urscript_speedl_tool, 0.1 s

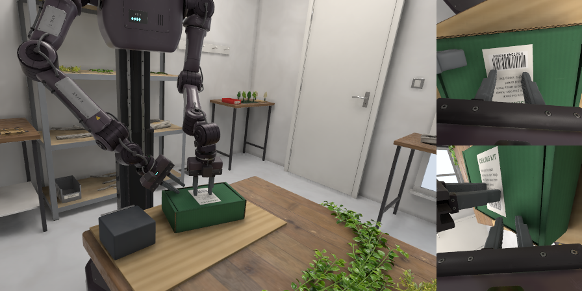R -107 416 861, 70 63 32, -56 78 -29, 19. L -23 423 855, -2 100 9, 96 -1 26, 40. Base. Camera 517, 2 29 96, 100 -7 0

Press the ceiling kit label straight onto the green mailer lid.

speedl(in_tool([0.000, 0.000, 0.000, 0.00, 0.00, 0.00]), a=5) # right
rq_move(208) # right
speedl(in_tool([0.068, -0.019, 0.010, 0.00, 0.00, 0.00]), a=5) # left
rq_move(162) # left
set_base([0.000, 0.000, 0.00])
